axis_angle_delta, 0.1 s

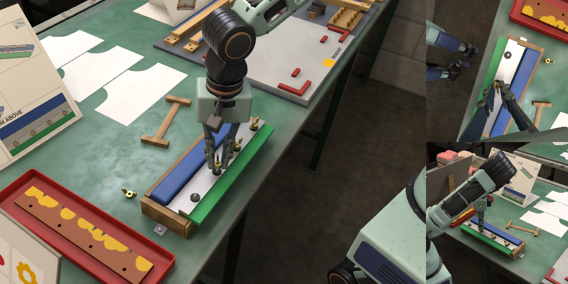R 402 177 927, -1 0 -100, 61 79 -1, 15. Base. Camera 12 571 1520, 51 -49 -70, -65 -75 5

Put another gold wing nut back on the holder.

position: 0.0 0.0 -0.3; gripper: 0.0
base: 0.0 0.0 0.0
